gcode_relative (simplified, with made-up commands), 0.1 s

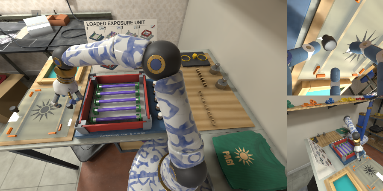R 380 480 94, -2 43 -90, 3 90 42, 54, tips 0 -35 147, 30 18 146, -30 18 146. Base. Head -5 53. Camera 14 145 579, 60 -5 -80, -9 -100 0

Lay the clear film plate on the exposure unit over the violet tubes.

G91 G1 X-0.4 Y0.2 Z-6.8 A0.0 B-0.3 C0.1 S46.1
M100 (thumb) 0.0 2.5 0.0
M100 (index) -2.1 -1.0 0.0
M100 (middle) 1.6 -1.0 0.0
